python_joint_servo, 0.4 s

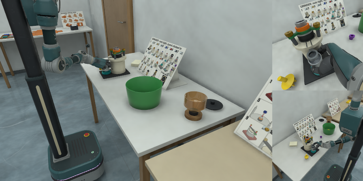R joints -9 1 -53 88 -61 -51 134, 383 159 825, 47 58 -66, 78 -63 0, 48, tips 16 15 124, 23 77 125, 7 77 125, -10 43 56, -22 42 51. Torso joints 844. Base. Camera 36 -1188 1333, 36 80 -48, 90 -43 -4
arm.servo_j([-0.151, 0.010, -0.932, 1.532, -1.073, -0.885, 2.341])
arm.gripper.move(0.048)
arm.move_thumb(0.016, 0.015, 0.124)
arm.move_index(0.023, 0.077, 0.125)
arm.move_middle(0.007, 0.077, 0.125)
arm.move_ring(-0.010, 0.043, 0.056)
arm.move_little(-0.022, 0.042, 0.051)
torso.move(0.844)
base.move(0.000, 0.000, 0.000)

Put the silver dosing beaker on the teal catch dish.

arm.servo_j([-0.129, 0.010, -0.945, 1.484, -1.083, -0.878, 2.387])
arm.gripper.move(0.033)
arm.move_thumb(0.017, 0.038, 0.120)
arm.move_index(0.022, 0.066, 0.124)
arm.move_middle(0.006, 0.066, 0.123)
arm.move_ring(-0.010, 0.042, 0.056)
arm.move_little(-0.021, 0.041, 0.052)
